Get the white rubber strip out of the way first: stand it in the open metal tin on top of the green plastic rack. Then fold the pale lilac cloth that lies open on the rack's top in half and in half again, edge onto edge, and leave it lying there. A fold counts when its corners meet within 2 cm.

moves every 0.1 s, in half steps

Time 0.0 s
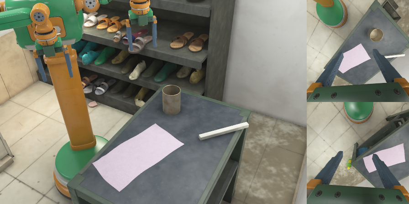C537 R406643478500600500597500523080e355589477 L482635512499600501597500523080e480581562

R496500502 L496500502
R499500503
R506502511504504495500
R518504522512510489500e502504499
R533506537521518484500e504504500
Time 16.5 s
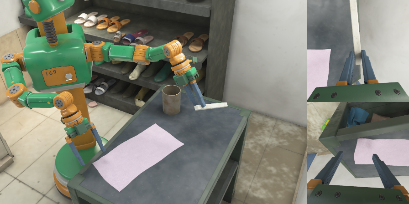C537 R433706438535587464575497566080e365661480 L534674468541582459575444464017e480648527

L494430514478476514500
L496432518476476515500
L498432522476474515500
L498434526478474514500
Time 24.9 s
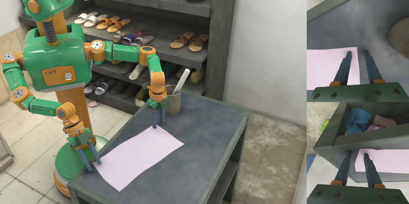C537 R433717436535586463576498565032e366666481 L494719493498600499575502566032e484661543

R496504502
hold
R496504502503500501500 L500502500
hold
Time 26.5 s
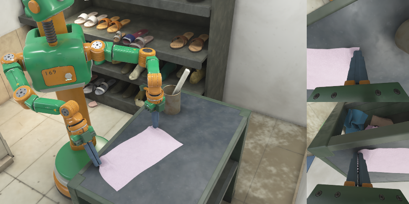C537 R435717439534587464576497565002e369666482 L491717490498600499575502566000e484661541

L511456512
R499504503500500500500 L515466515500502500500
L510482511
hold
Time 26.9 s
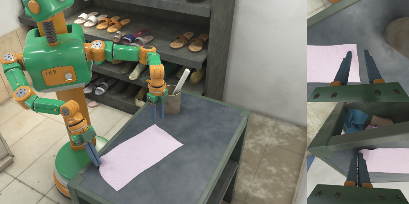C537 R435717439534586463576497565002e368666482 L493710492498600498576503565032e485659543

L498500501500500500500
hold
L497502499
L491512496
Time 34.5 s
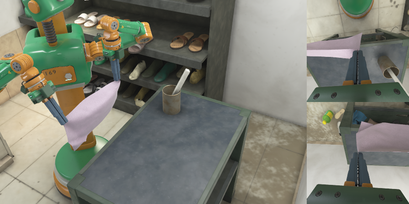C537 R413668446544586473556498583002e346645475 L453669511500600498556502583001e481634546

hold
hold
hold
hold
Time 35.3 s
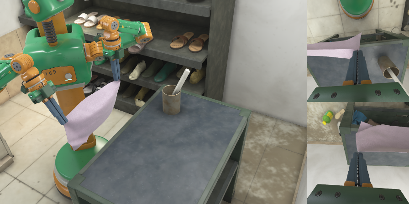C537 R413668446544586473556498583002e346645475 L453669511500600498556502583001e481634546

hold
hold
hold
hold
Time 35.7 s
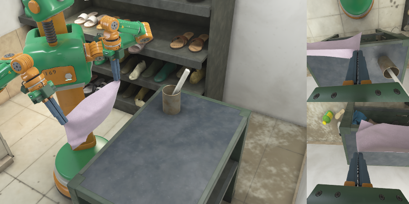C537 R413668446544586473556498583002e346645475 L453669511500600498556502583001e481634546

hold
hold
hold
hold
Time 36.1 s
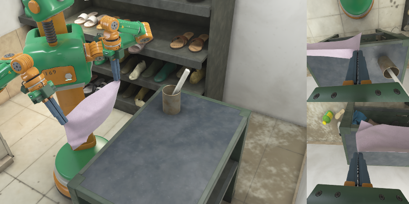C537 R413668446544586473556498583002e346645475 L453669511500600498556502583001e481634546

hold
hold
hold
R507514496499500498500 L507520496
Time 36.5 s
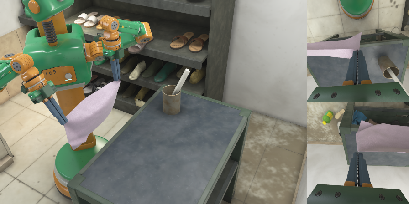C537 R413668446544586473556498583002e346645475 L453669511500600498556502583001e481634546

R515532490495500496500 L517542489
R524546485490502494500 L524558485
R527550483489502492500 L527560483
R533548480489500492500 L533558480
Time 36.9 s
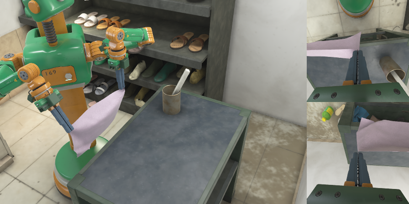C537 R418677443546583468556501583002e347652475 L458680508499600498556502583001e483641548

R536540479486500491500 L538552478
R543530475484500491500 L544542472
R549520469483502489500 L549530469
R553514467483502489500 L553520467
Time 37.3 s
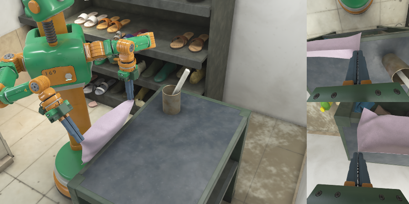C537 R427684437551576460557505582001e351657475 L467689502499600499556502583001e484645549

R551510468483502489500 L555514467
R551508468483502489500 L553510467
R551508468482502487500 L552508466
R551506468482504487500 L552506466
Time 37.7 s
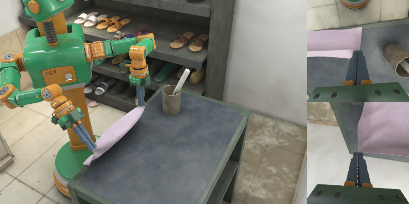C537 R438687430556567451558511581001e358660477 L478692495499600498556502583001e484645545

R549506469483504489500 L548506468
R542504473485502490500 L542504473
R533502480486502491500 L534502480
R517500489 L520500487
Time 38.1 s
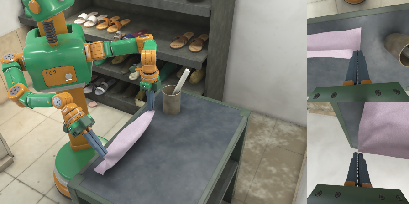C537 R448688424559557443561515578001e366661480 L488694490499600498556502583001e483644541

hold
hold
hold
hold
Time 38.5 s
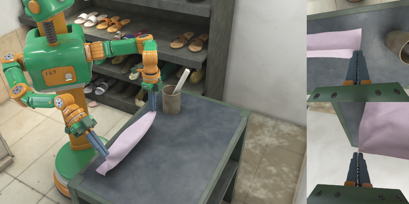C537 R449688424559556442561516578001e367661481 L489694489500600498556502583001e483644540

hold
hold
hold
R500520504506500499500 L504510500498502496500
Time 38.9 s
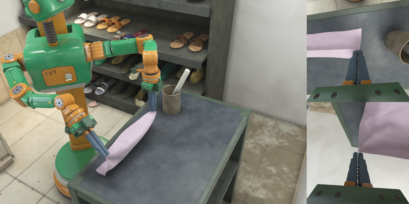C537 R449688424559556442561515578001e367661481 L489694489500600498556502583001e483644540

R501542506513500500500 L511522499496504493500
R494558510521500500500 L508534503494506489500
R484562517522500502500 L499542507492506489500
R468558526519500501500 L482544514493506490500
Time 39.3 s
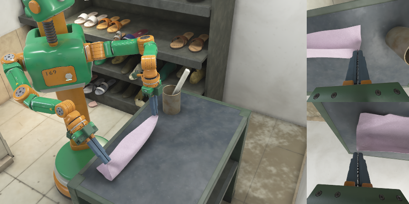C537 R448699425559563450561506579001e369665482 L491700489506600494559501581001e484647543

R460550530516500501500 L470542520494506494500
R458538527513500500500 L468536521495504496500
R467530522509500500500 L475528518498502496500
R481516515504500500500e481506494 L485516510
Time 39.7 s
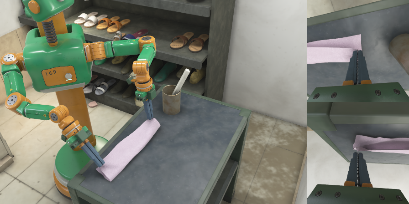C537 R441708430559567456561498579001e359672480 L485708493511599490561501579001e485651549

R492506506503500501500
hold
hold
hold
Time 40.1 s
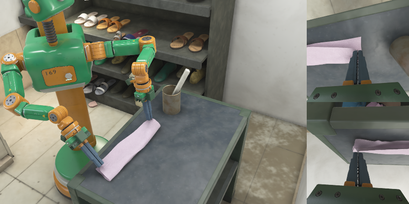C537 R440709431559568457561498579001e359671479 L485709493510599491561501579001e485651549

R490504507 L491504509497502499500
R483512511502500499500 L484512517
R481518515502498499500 L482518521
R482520514 L484520517
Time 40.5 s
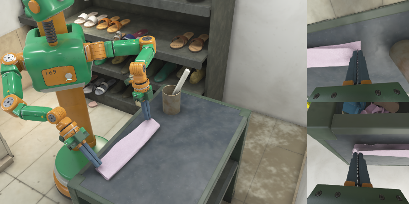C537 R438711433559568457561497579001e355673479 L482711495511599489562502578001e485653552

R488520511 L486520512
R490516507503500501500 L490516507
R494510506 L494510506
L497504504500498500500
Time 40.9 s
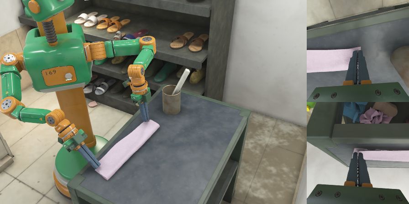C537 R436714434559569458560496580001e353675479 L480715497511599489562502578001e485653553

hold
L498498501
hold
hold
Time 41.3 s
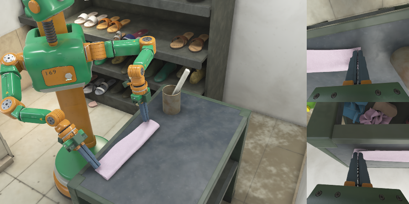C537 R436714434559569458560496580001e353675479 L480715497511599490561502579001e485653553

hold
R498498501499500498517 L498498501500500500516
hold
hold
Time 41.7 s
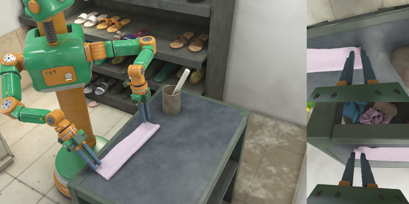C537 R436714434560568458560496580018e353675479 L480715497511599490561502579017e485653553

hold
R497496504500500500503 L496496502500500500505
R487480509 L496470505
R473462514 L491442500499500498508
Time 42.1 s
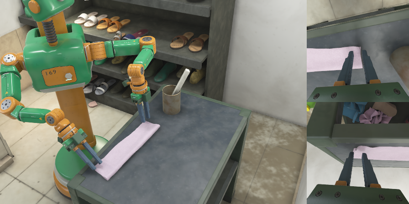C537 R435713435560569458560496580021e352675479 L480713497510599490561502579022e485653553

R451460510 L480438467494500494500
R430468501 L469452433492498489508e493456427
R417482489 L462466407492498484500e484448406
R417494485500500500497 L463474400489496483508e474454403
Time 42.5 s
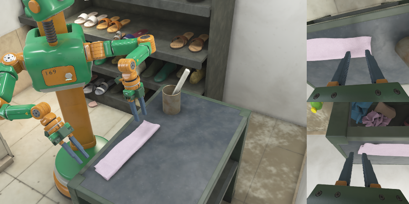C537 R423706435560568458560496580021e339674478 L475702486518597486561500580038e484646541

R432500486 L460480399487496484500e463462404
R452500491 L462480402488498486503
R475500495 L469482419489498488500
L475488441491498491500
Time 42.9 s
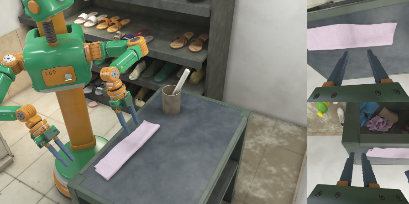C537 R412706433560568458560496580018e330674479 L468698466529594481559499581049e475639523

L488494468
R499498503
hold
hold
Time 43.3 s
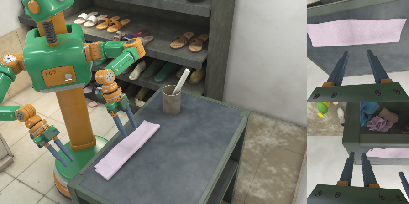C537 R412706433560568458560496580018e330674479 L467698462530593478558500581049e473639520

hold
hold
hold
R500500500
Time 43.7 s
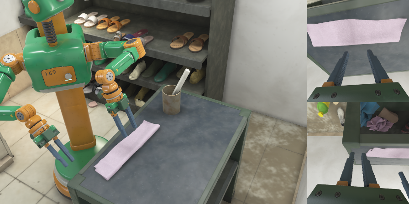C537 R412706433560568458560496580018e330674479 L467698462530593478558500581049e473639520

hold
hold
hold
L497512504
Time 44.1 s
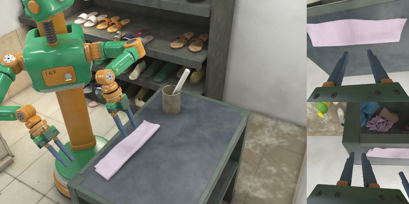C537 R412706432560568458560496580018e331674479 L467698462530593478558500581049e473639520

L493532508499502498500
L489554513
L485570515500504500500
L485572515
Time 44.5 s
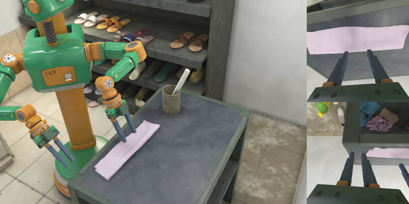C537 R412706432560568458560496580018e331674479 L465708464531592477560500580049e474643519

L489560510
L496542505
L498522501
L499508503
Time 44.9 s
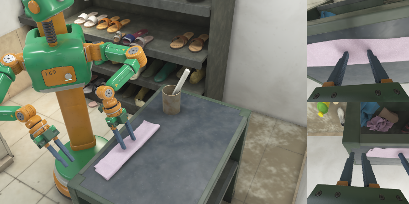C537 R412706432560568458560496580018e331674479 L464718465530593477560500580049e474647518

L499504503
hold
L498504501
hold
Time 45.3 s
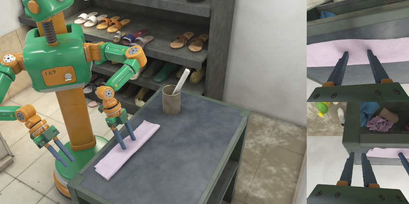C537 R412706432560568458560496580018e331674479 L464718465530592477560500580049e474647518

hold
hold
hold
L498504501498500501490
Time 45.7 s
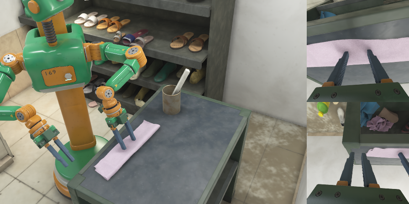C537 R412706432560568458560496580018e331674479 L464718465531592477560500580049e474647518

L498504501498500501490
L501504502501500502490
L501504502501500502490
L500504500500500500503
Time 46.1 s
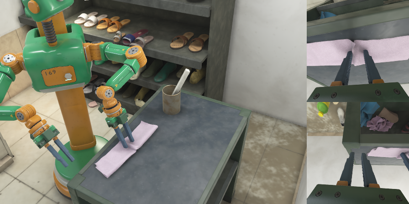C537 R412706432560568458560496580018e331674479 L464718465530593477560500580030e474647518

hold
hold
hold
L501504502499500503490
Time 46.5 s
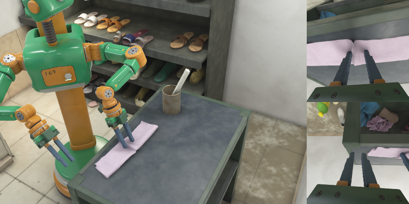C537 R412706432560568458560496580018e331674479 L464718465531592477560500580033e474647518

L501504502501500502490
L498504501500500500490
L498504501500500500490
hold
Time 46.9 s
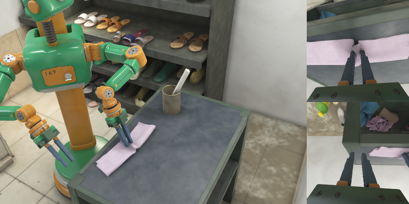C537 R412706432560568458560496580018e331674479 L464718465530593477560500580013e474647518

L501504502500500500503
L501504502500500500493
L501504502500500500492
hold
